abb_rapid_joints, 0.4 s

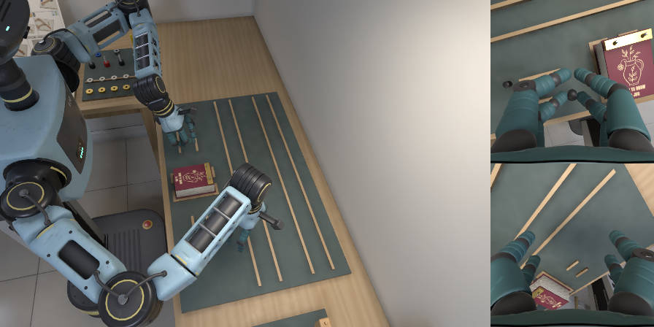R joints 81 56 -74 95 -95 99 -6, 502 -282 932, 0 0 -100, -71 -70 0, 93, tips 19 -55 131, 19 55 131, -19 55 131, -19 -55 131. L joints 103 39 -104 133 -109 75 -8, 393 64 911, 36 -10 -93, -27 -96 0, 2, tips 19 10 130, 19 -9 129, -19 -14 131, -19 14 131. Torso joints 640. Base. Camera 384 -607 1711, 17 55 -82, 97 -23 5
T_ROB_R: MoveAbsJ [80.8,55.6,-73.8,95.3,-94.6,98.7,-6.2], vmax, fine, tool0;
T_ROB_R: g_MoveTo 93.2;
T_ROB_R: Set_thumb [18.5,-54.9,131.4];
T_ROB_R: Set_index [18.6,54.5,131.3];
T_ROB_R: Set_middle [-18.6,54.6,131.4];
T_ROB_R: Set_ring [-18.6,-54.7,131.1];
T_ROB_L: MoveAbsJ [102.8,38.6,-104.0,133.0,-109.1,75.0,-7.6], vmax, fine, tool0;
T_ROB_L: g_MoveTo 2.1;
T_ROB_L: Set_thumb [18.6,9.8,129.6];
T_ROB_L: Set_index [18.6,-8.6,128.7];
T_ROB_L: Set_middle [-18.6,-13.6,130.7];
T_ROB_L: Set_ring [-18.6,13.9,130.7];
Set_torso [640.2];
Set_base [0.0,0.0,0.0];

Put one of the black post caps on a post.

T_ROB_R: MoveAbsJ [80.8,55.7,-73.8,95.4,-94.6,98.7,-6.1], vmax, fine, tool0;
T_ROB_R: g_MoveTo 93.0;
T_ROB_R: Set_index [18.6,54.4,131.4];
T_ROB_R: Set_middle [-18.6,54.5,131.4];
T_ROB_R: Set_ring [-18.6,-54.7,131.2];
T_ROB_L: MoveAbsJ [101.0,17.7,-100.5,113.0,-105.3,75.8,-7.0], vmax, fine, tool0;
T_ROB_L: g_MoveTo 0.1;
T_ROB_L: Set_thumb [18.6,5.7,128.0];
T_ROB_L: Set_index [18.6,-2.4,126.2];
T_ROB_L: Set_middle [-18.6,-2.1,126.2];
T_ROB_L: Set_ring [-18.6,2.4,126.2];
Set_base [-0.2,-0.1,0.0];
